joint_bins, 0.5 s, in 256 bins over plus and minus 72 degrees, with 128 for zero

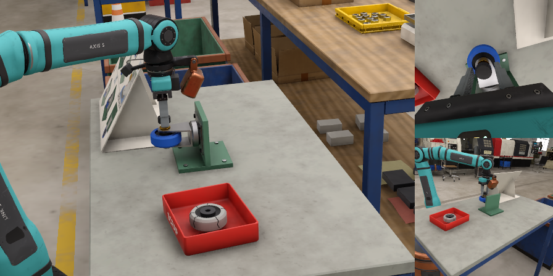R joints -26 -19 115 0 84 37, 418 177 124, 0 0 -100, 19 98 0, 44. Camera 102 -1444 763, 23 89 -39, 96 -28 -6

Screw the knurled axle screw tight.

128 128 128 128 128 44 102
